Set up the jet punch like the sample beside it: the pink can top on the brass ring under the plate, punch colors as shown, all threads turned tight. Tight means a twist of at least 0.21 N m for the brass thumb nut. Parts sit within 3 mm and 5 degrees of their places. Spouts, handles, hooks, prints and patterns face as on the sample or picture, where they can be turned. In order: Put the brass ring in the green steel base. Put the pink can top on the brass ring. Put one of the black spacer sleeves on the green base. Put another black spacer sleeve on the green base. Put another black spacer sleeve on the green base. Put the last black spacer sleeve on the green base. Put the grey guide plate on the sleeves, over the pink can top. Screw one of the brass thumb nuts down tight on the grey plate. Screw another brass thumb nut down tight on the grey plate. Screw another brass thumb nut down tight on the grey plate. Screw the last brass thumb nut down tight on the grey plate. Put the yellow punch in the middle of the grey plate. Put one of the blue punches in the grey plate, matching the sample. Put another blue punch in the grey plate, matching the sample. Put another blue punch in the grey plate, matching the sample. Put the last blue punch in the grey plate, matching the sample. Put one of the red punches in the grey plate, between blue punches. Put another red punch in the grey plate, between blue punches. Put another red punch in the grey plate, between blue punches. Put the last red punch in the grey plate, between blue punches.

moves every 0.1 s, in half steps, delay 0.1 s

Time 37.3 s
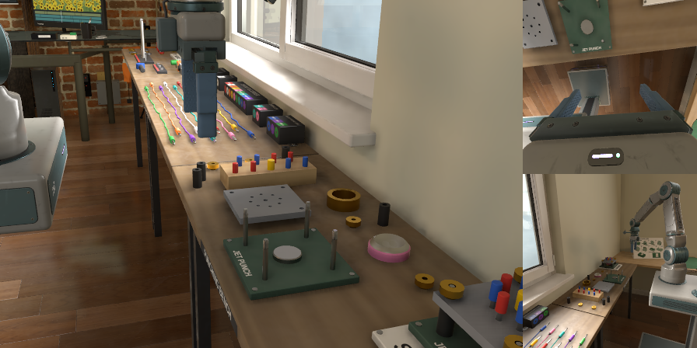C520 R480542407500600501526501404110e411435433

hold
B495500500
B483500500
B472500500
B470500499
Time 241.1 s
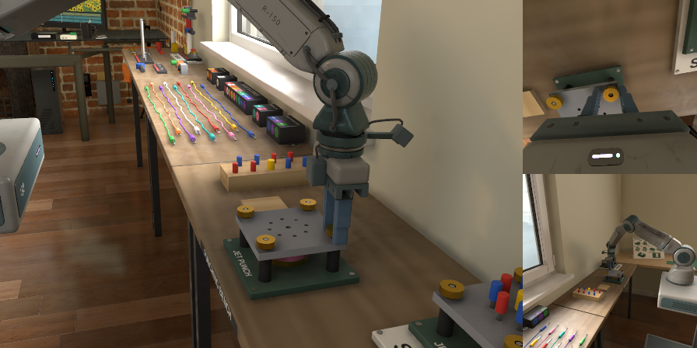C520 R527590425500600500539500408035e460481455

R500498498498392500500
R500500502500392500500
R500500500500392500500
R500500498500392500500e497492471
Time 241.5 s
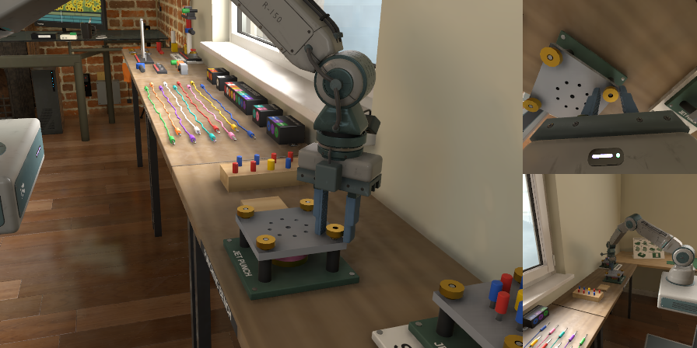C520 R527590425500600500593500464035e459478447

R500500500500392500500
R500500500500390500500
R500500498500392500500
R500498498500400500500
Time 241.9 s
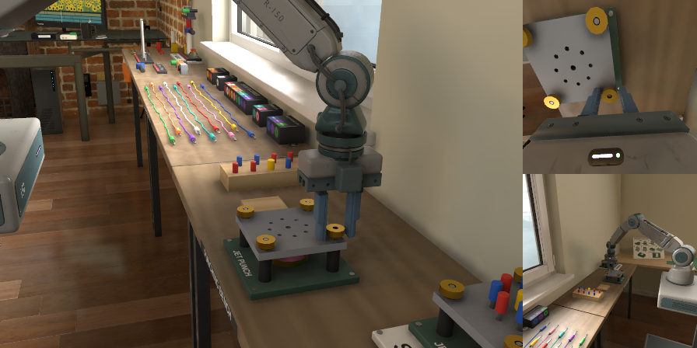C520 R527590425500600500590500543035e459477440

R500498502498412500500
R500500500498446500500
hold
R500500500
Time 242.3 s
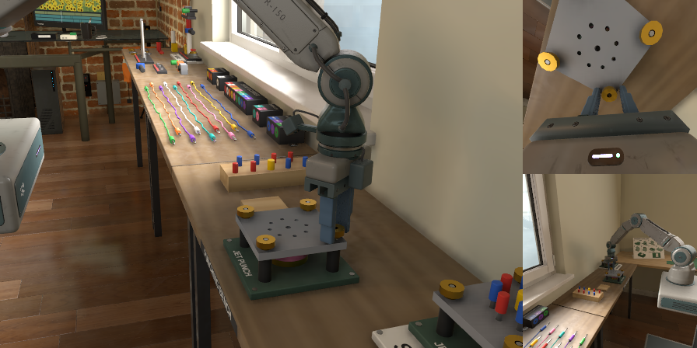C520 R527589425500600500558500581035e458477436

hold
hold
hold
R500500500502538500465
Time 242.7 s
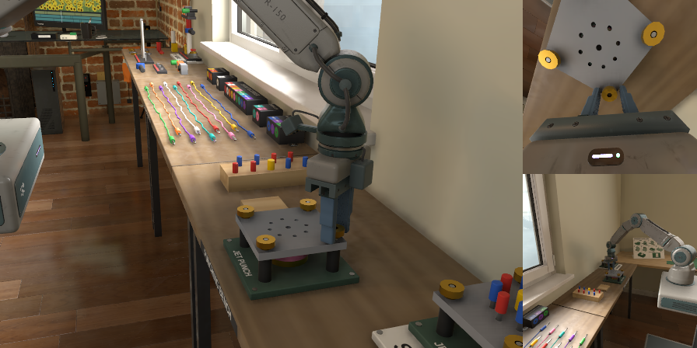C520 R527589425500600500558500582035e458477436

R498500502502576500500e505504529
R500502502500600500500
R500502502500608500500
R500502502500612500500
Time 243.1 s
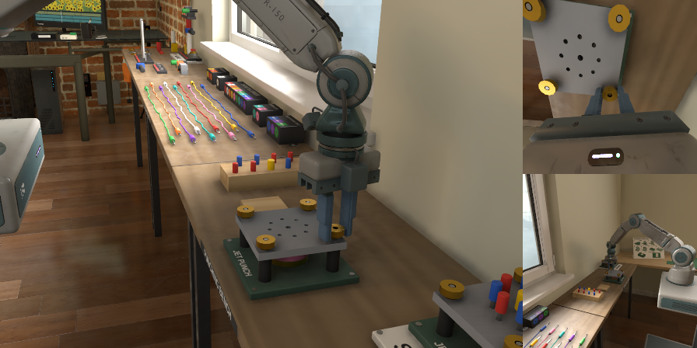C520 R527589425500600500592500538027e459477441

R500502502500612500500
R500502502500612500500e506510541
R500502502500612500500
R500502502500614500500
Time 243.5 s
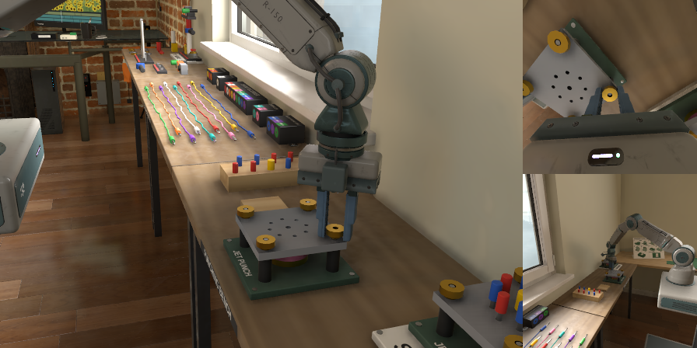C520 R527589425500600500591500458027e460479448

R500502502500614500500
R500502502500612500500e504516537
R499502504500612498500
R499502504500612498500
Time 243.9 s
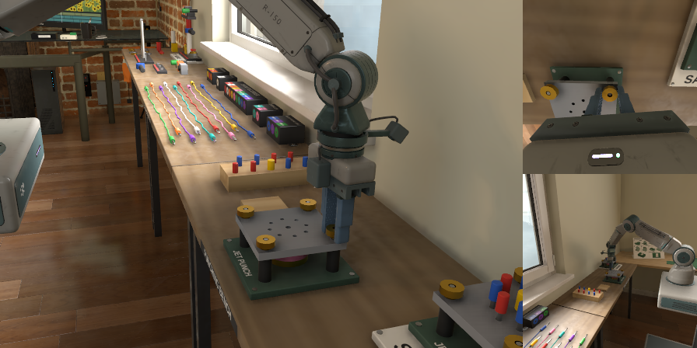C520 R527589425500600500519500402027e461482458

R499502504502612500500
R499502504502612500500e505524533
R499502504502612500500
R499502504502612500500
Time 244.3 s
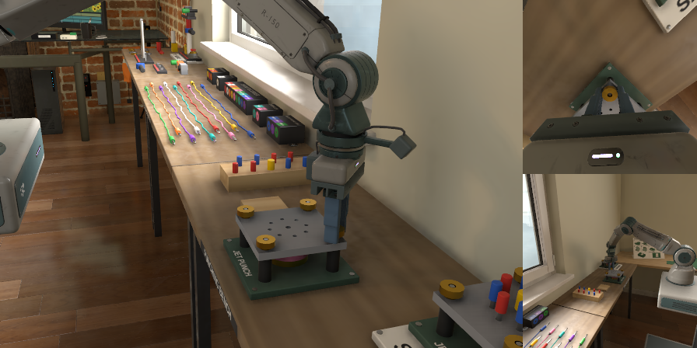C520 R527589425500600500449500414027e461485463

R499502504502612500500
R499502504500612500500e503524531
R499502504500614500500
R499502504500614500500
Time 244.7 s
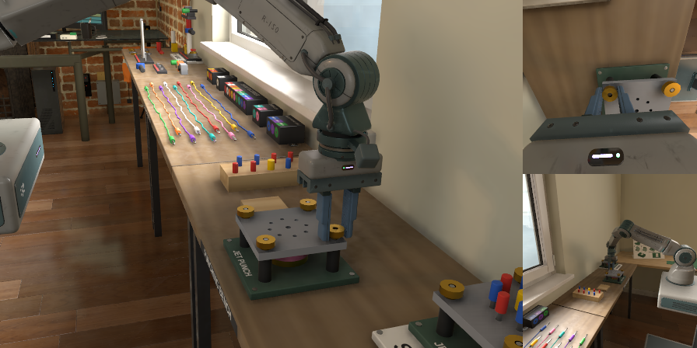C520 R527589425500600499400500490027e462491470

R499502504502612500500
R499502504502612498500e502526523
R497502504500612500500
R497502504500612500500
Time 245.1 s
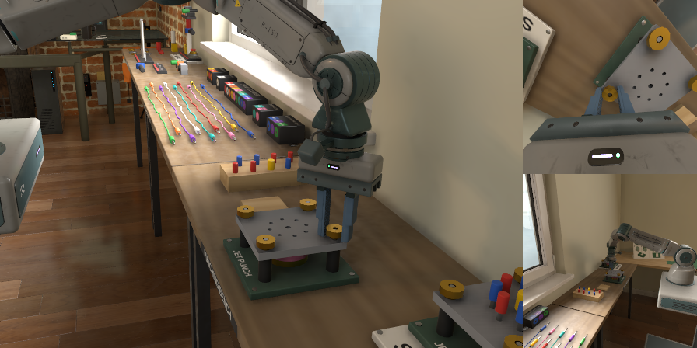C520 R527589425500600500426500567027e463496474

R497502506500612500500
R497502506500614500500e501524518
R497502506500612500500
R497502506502604500500
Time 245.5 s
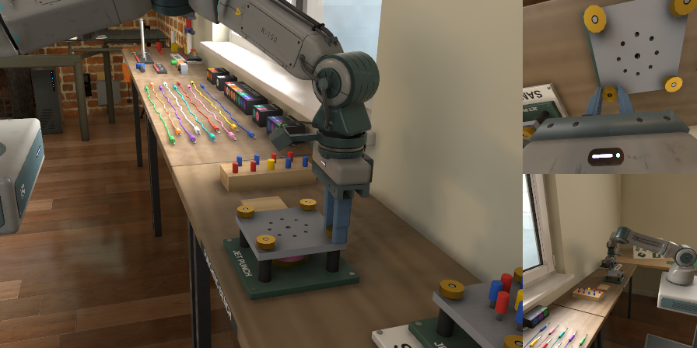C520 R527589425500600499499501600027e463501478

R497502506502590500500e502518511
R497502506502554502500
R497502506502520502500
hold
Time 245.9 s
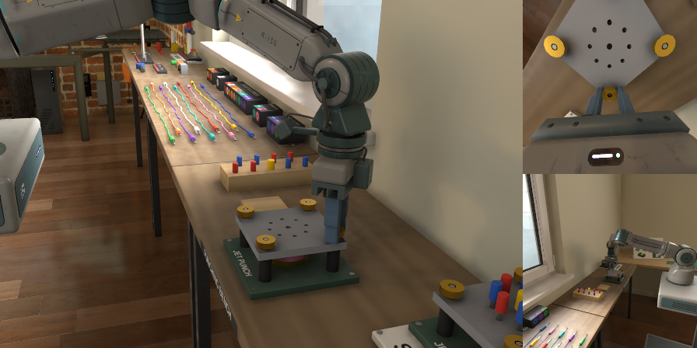C520 R527589425500600500541500591027e463503479

hold
R499502504500462500510
R499502504500424500508
R498502502500402500500e500484490
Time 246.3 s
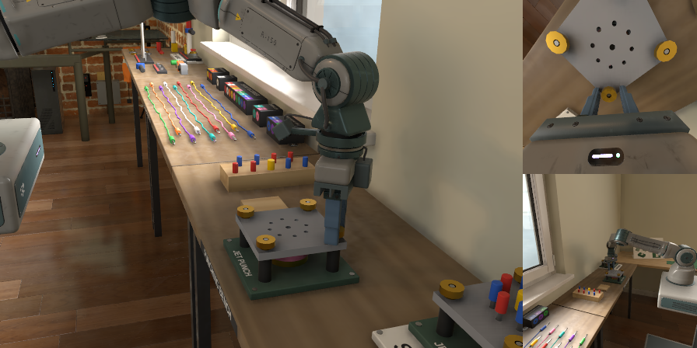C520 R527590426500600499516500599035e463501479

R498500498502394502500
R500500498500392502500
R502500498500392500500e498480486
R498500500500390500500
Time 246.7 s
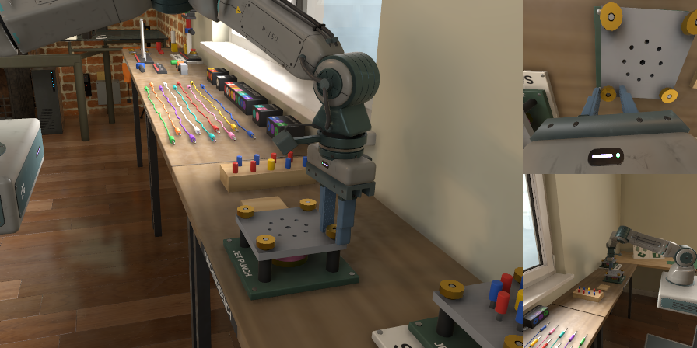C520 R527590425500600500450500587035e463499476

R498500500500390500500
R500500498500390500500e499480482
R500498498500392500500
R500500500500392500500
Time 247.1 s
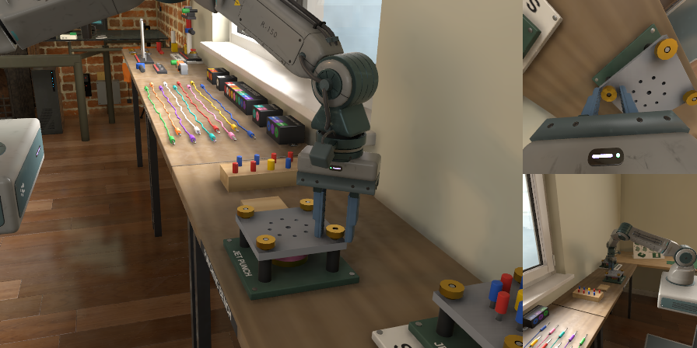C520 R527590425500600500403500523035e462494473

R500498502500390500500
R500500502500390500500e497480479
R500498500500390500500
R500500500500392502500
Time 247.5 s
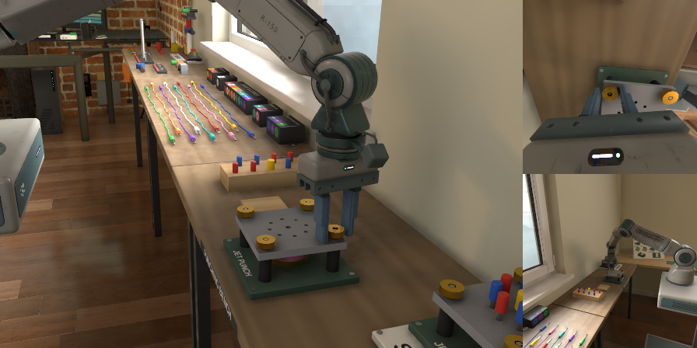C520 R527590425500600500422500438035e462488467

R500498498500392500500
R500500500500390500500e498484475
R500498500500390500500
R500500500500392500500
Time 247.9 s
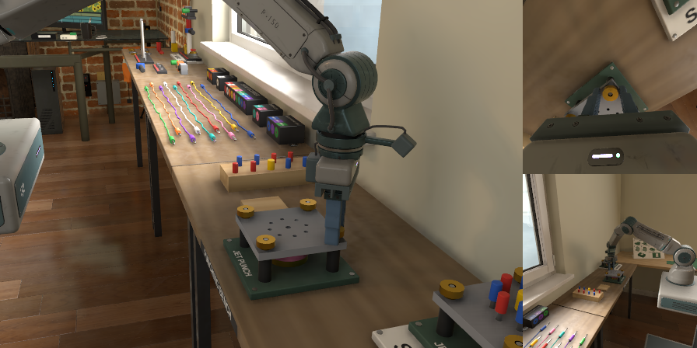C520 R527590425500600500491500400035e461484461

R500500498500392500500
R500500498498392500500
R500500502498392500500e496488473
R500498500500390500500
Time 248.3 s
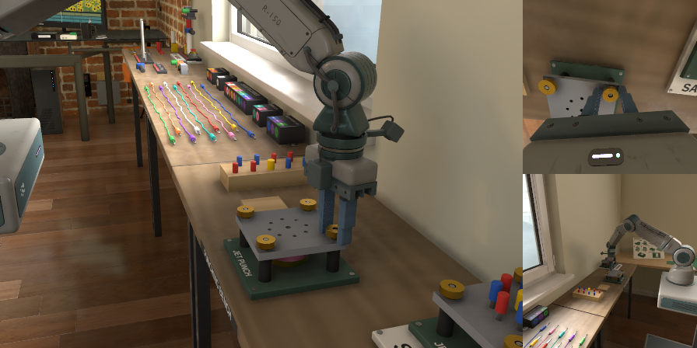C520 R527590425500600500565500424035e460481454

R500500500500390500500
R500500498500392500500
R500500500500394500500e497492471
R500500500500400500500
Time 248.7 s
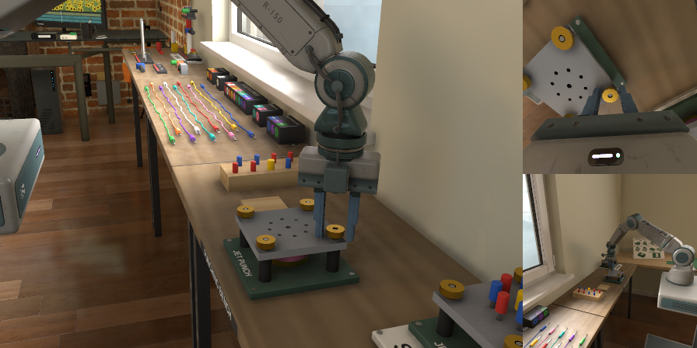C520 R527590425500600500599500485035e459479448

R500500500500412500500
R500500498500446500500
R500498500
hold
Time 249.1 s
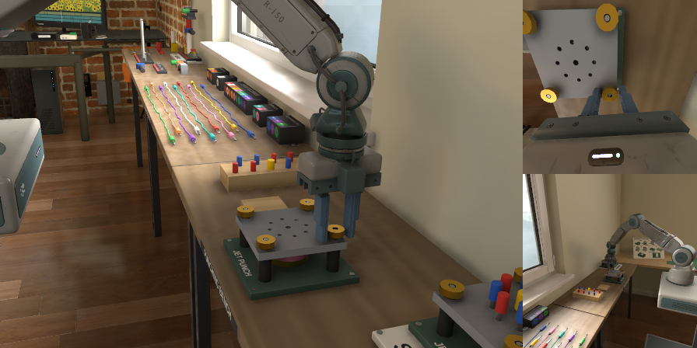C520 R527590425500600500593500536035e459478442

hold
R500500500500536500465
R500500500500574500500
R500502500500596500500
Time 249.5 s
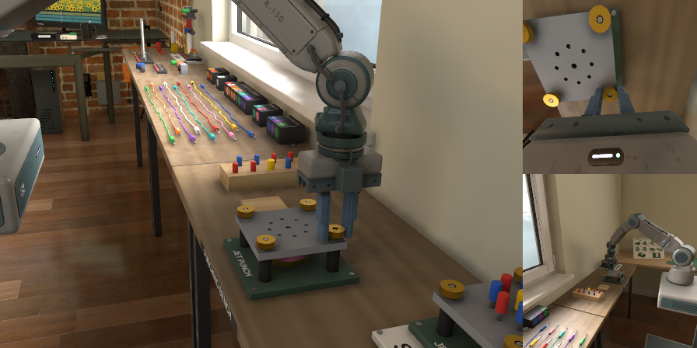C520 R527590425500600500598500519027e459478443

R500502500500604500500e506510539
R500502502500608500500
R498502502500608500500
R498502502500608500500
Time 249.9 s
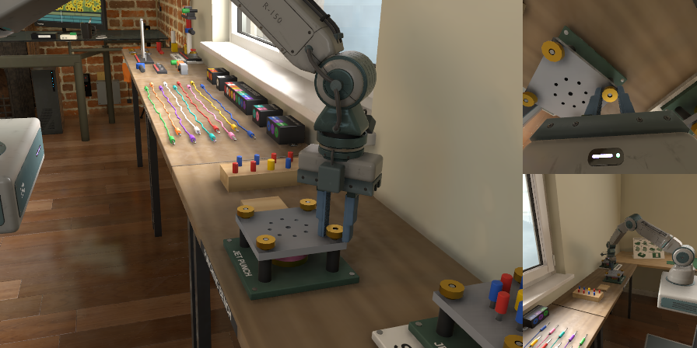C520 R527590425500600500584500445027e460480450

R498502502500608500500
R498502502500608500500e504518537
R498502502500608500500
R497502504500608500500
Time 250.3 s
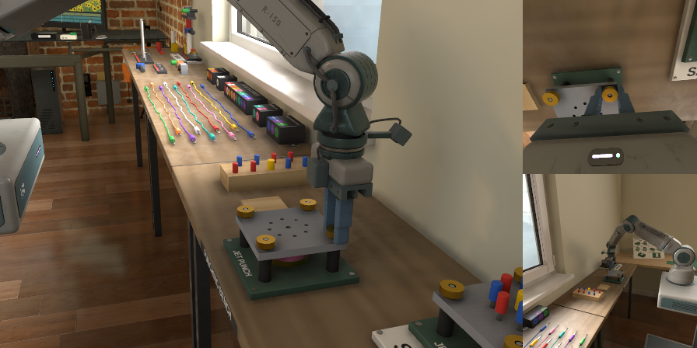C520 R527590425500600500509500400027e461483459

R497502504502608500500
R497502504502608500500e503522533
R497502504502608500500
R497502504502608500500
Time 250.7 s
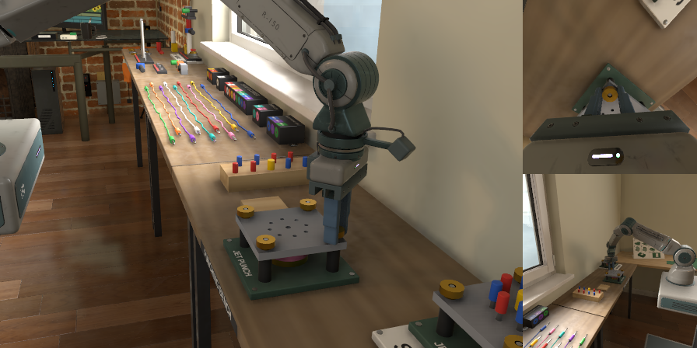C520 R527590424500600500435500424027e462488465

R497502506502608500500
R497502506502608500500
R497502506502608500500e504524527
R497502506502608500500
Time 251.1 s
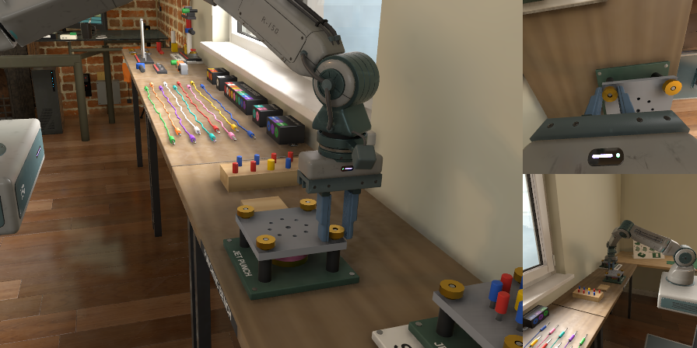C520 R527590424500600500400500494027e462492470

R499502506500608500500
R499502506500608500500
R499502506500608500500e500524522
R499502506502608500500
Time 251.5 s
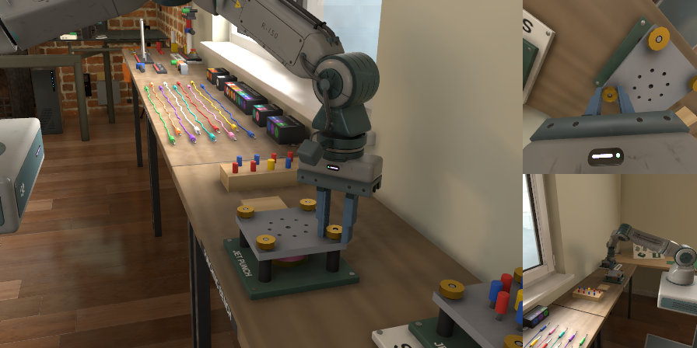C520 R527590424500600499420500559027e463495473

R499502506502608500500
R499502506500608500500e501522516
R499502506500606500500
R499502506500600500500
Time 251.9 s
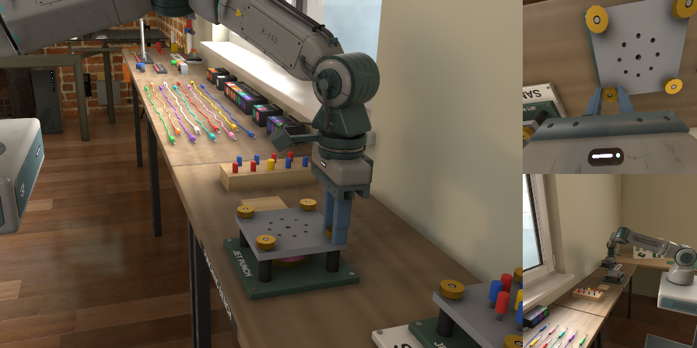C520 R527590424500600500486500599027e463500477

R499502506500588500500e500520514
R499502504500554500500
hold
hold
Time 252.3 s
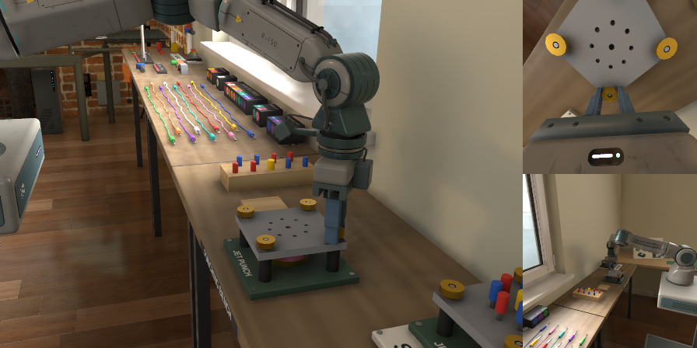C520 R527590425500600499537501593027e463504479

hold
R499502506502462500510
R499502504502424500508
R499502504500402500500e499484492
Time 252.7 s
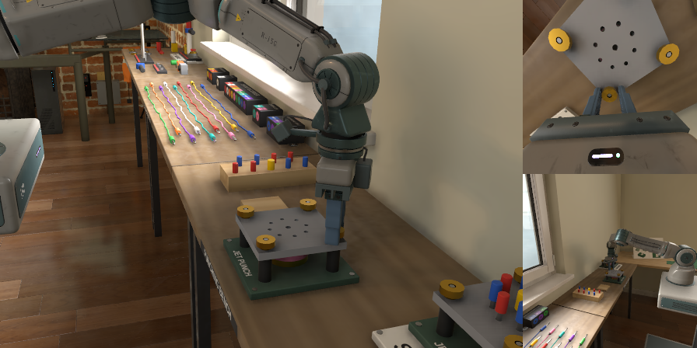C520 R527590425500600500512500599036e463502478

R500500500500394500500
R500500500500390500500
R501500496500392500500e499480484
R499500496500392500500
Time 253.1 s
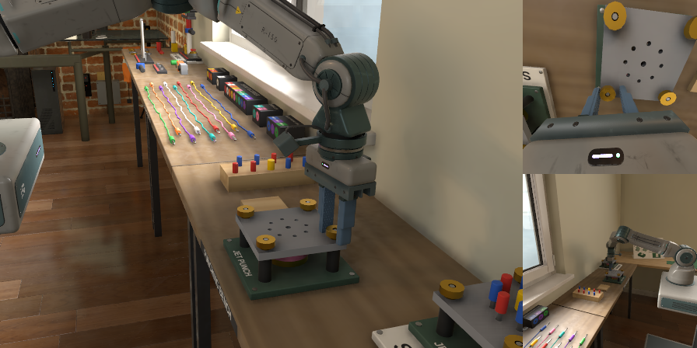C520 R527590425500600500446500584035e463499476

R500500500500390500500
R498500500500390500500e499480484
R498500500500392500500
R500500500500392500500
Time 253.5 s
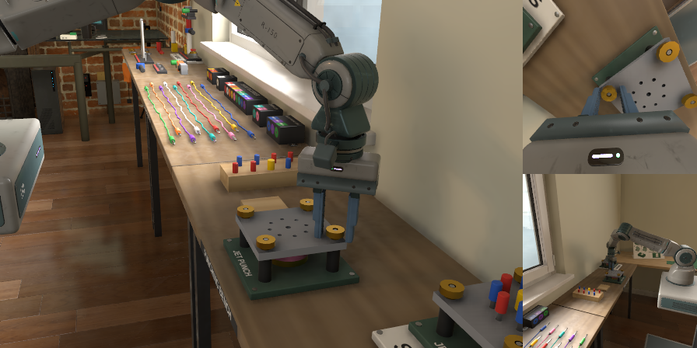C520 R527590425500600500402500519035e462494473

R500500500500390500500e499480480
R502498500500390500500
R500498500500392500500
R500500498500392500500
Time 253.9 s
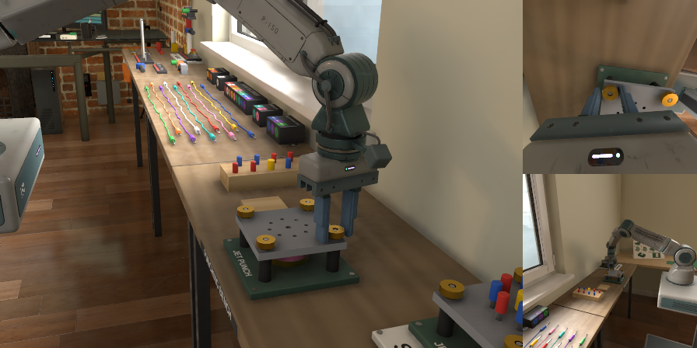C520 R527590425500600500418500442035e462490468

R500500500500390500500e498484475
R500500500500390500500
R500498500500392500500
R500498498500392500500
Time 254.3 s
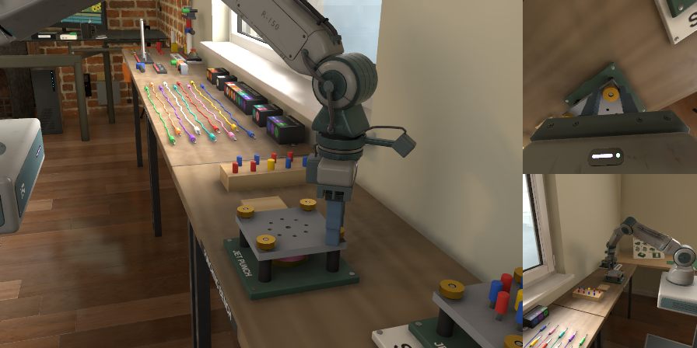C520 R527590425500600500495500400035e461484460

R500500500498390500500
R500500500498390500500e496486473
R500500500500392500500
R500500500500392500500
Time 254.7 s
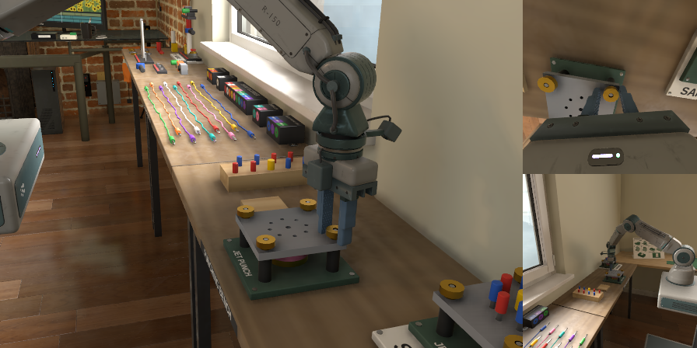C520 R527590425500600500569500427035e460481454

R500500498500392500500
R500500500500392500500e497490469
R500498500500392500500
R500500500498398500500
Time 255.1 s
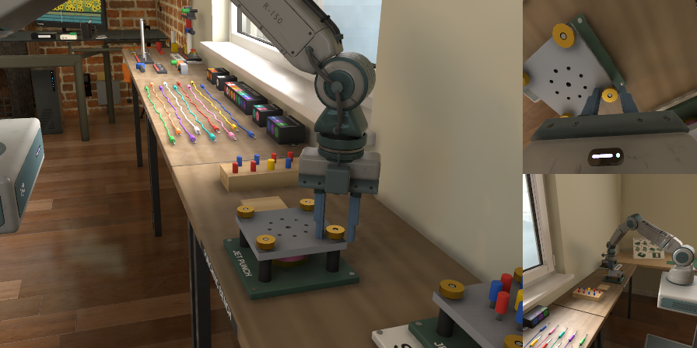C520 R527590425500600500600500499035e460479446

R500500498498412500500
R500500500500448500500
R500500500500482500500
hold
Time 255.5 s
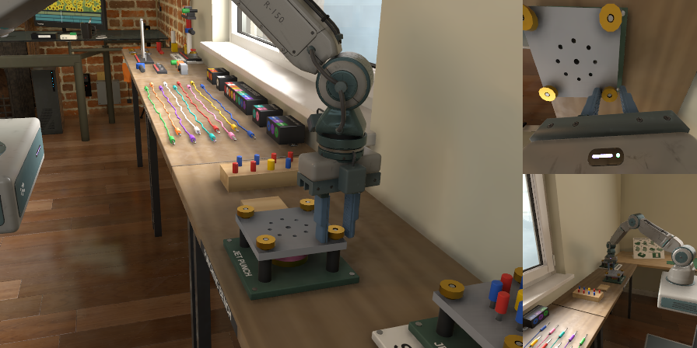C520 R527590425500600500592500540035e459478442

hold
R498500502500536500465
R498500502502574500500
R500500502502598500500e505510535
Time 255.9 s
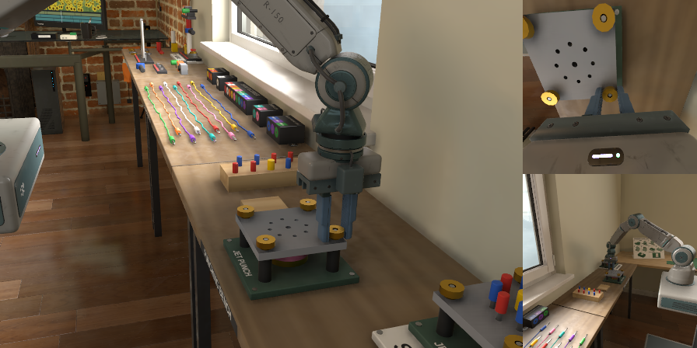C520 R527590425500600500599500515026e459478444

R500500500500606500500
R500500500500608500500
R498500500500608500500
R498500500500610500500
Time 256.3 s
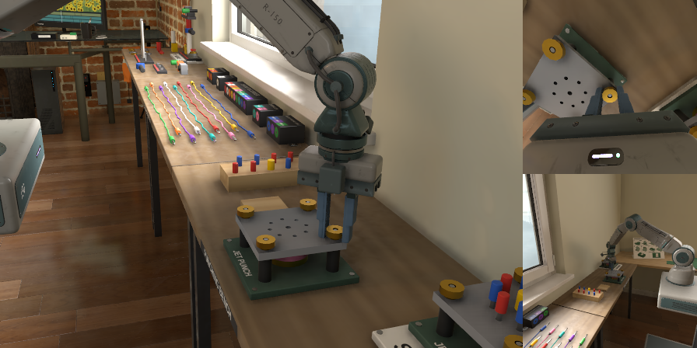C520 R527590425500600500586500449025e460480450

R498500502500610500500e504514537
R498500502500608500500
R496500501500608500500
R495500503500610500500e503518535
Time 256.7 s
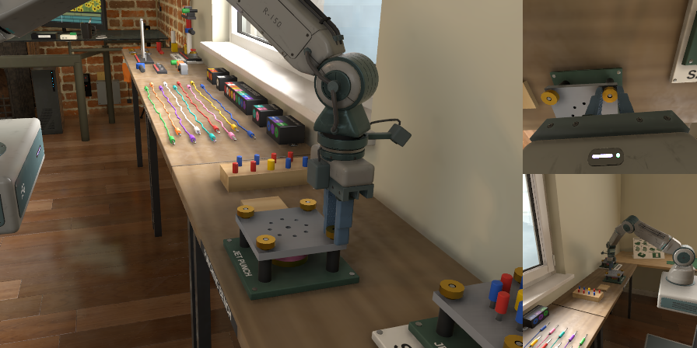C520 R528590425500600500512500401025e461484459

R495500503500610500500
R495500503502608500500
R495500503502608500500e503520531
R495500505502610500500
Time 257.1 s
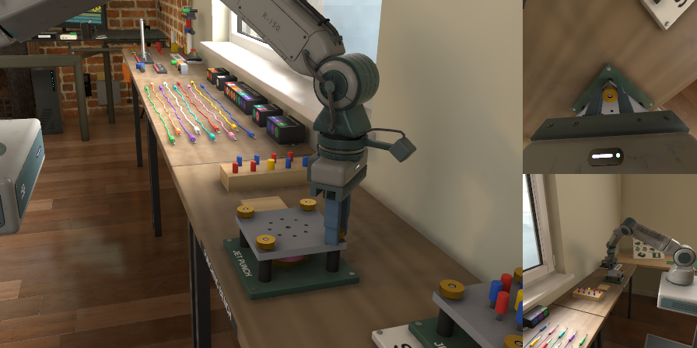C520 R528590424500600500437500422025e462488465

R497500506502610500500
R497500506502610500500
R497500506502608500500e502524527
R497500506502608500500
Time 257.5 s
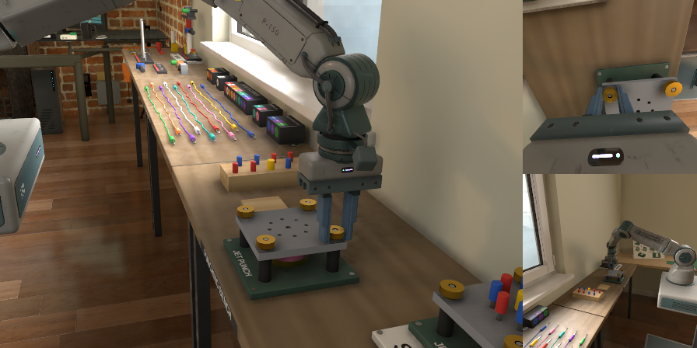C520 R527590424500600500402500483025e462491469

R497500506500610500500
R499500508500610500500
R499502508502608500500
R499502508502608498500e500524522
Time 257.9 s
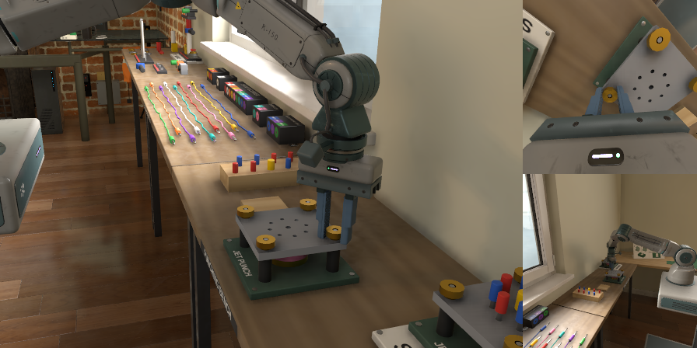C520 R527590424500600500425500567025e463497474

R501502506500610500500
R501502506500610500500
R501502506500608500500
R501502506500600498500e499520516
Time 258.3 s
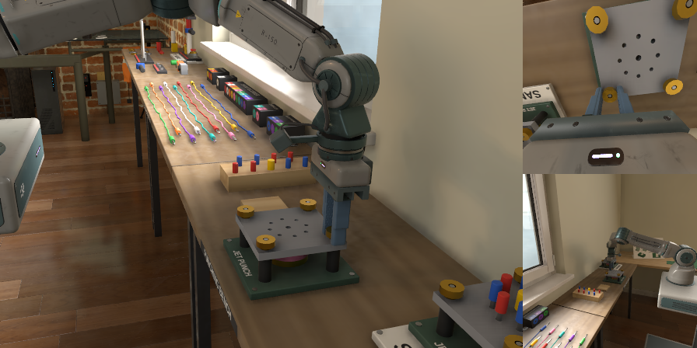C520 R527590425499600500496500600025e463501478

R501502506500588498500
R501502504500554500500
hold
R501502504500502500500
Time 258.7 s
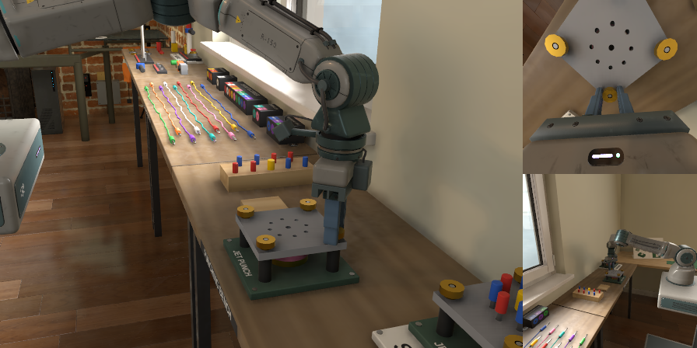C520 R527590425500600500537500593025e463504479

hold
R501502504500494500510
R501502504500462500500
R501502504500426500500
R500502500500404500500e499486492
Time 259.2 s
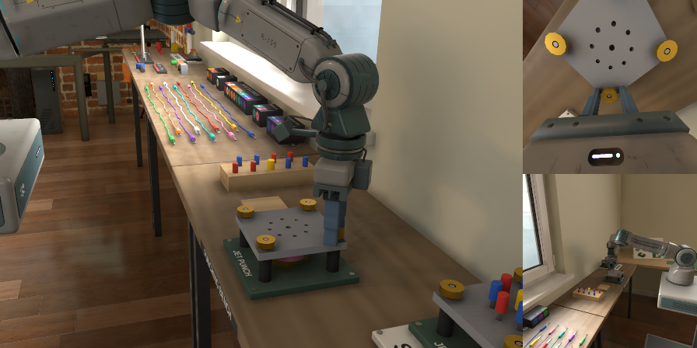C520 R527590425500600500520500598035e463502479

R498502500500394500500
R498502498500390500500
R498502498500390500500e501480482
R499502496500390500500
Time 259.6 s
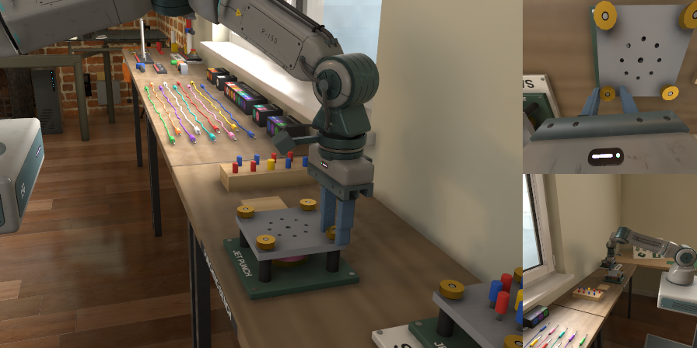C520 R527590426500600500455500589035e463499477

R500502500500390500500
R498502498500390500500e498482486
R500502498500390500500
R500502498498390500500
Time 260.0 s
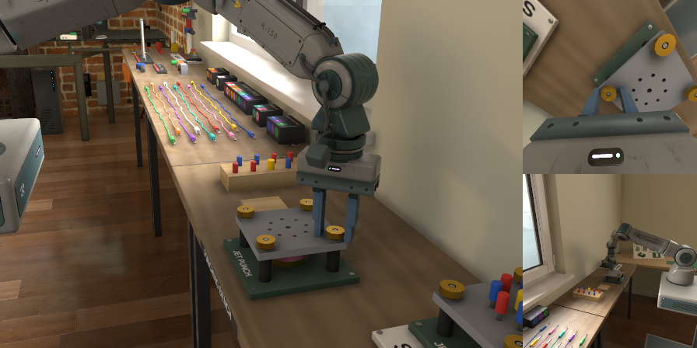C520 R527590425500600500404500529035e463495473

R502502500500390500500
R500502498500390500500e498482477
R501500496500390500500
R501500496500390500500
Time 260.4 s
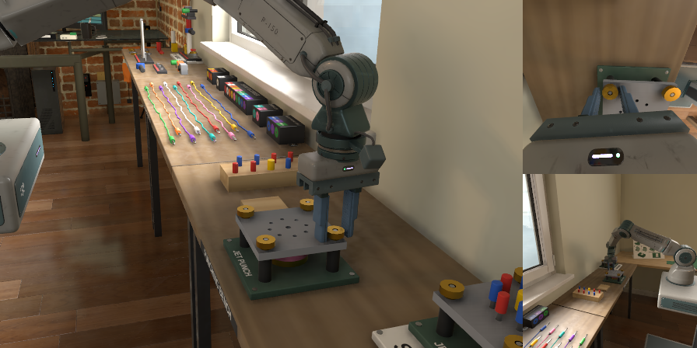C520 R527590426500600500413500450035e462490468

R502500500500390500500
R500500500500392500500e498482475
R500500500500392500500
R500500500500390500500
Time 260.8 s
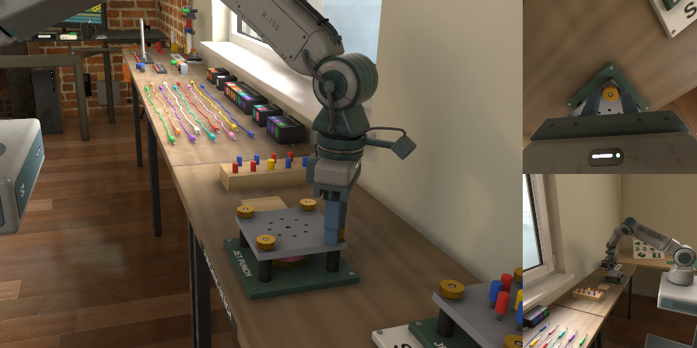C520 R527590425500600500476500403035e462486462

R498500500500390500500
R500500500500390500500e496486473
R500500500500392500500
R502500500500398500500
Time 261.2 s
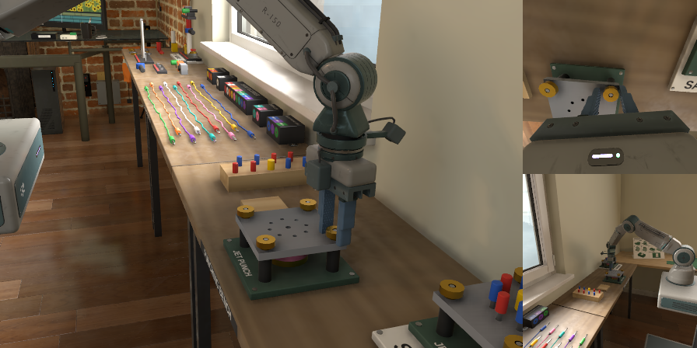C520 R527590425499600500554500416035e461482456

R502500500500412500500
R500500500500446500500
hold
R500500500
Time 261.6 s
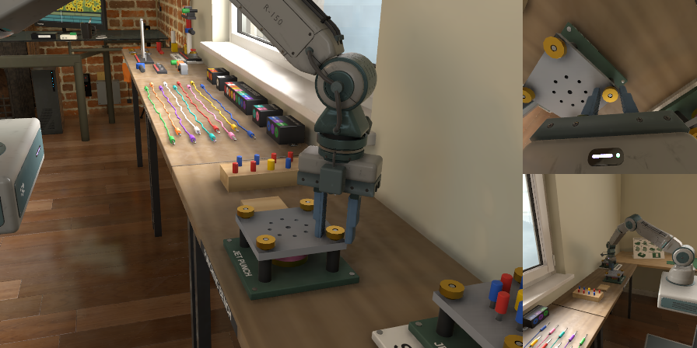C520 R527590425499600500592501462035e460480450

hold
R500500500500506500465
R500500500500534500500
R498500500500566500500
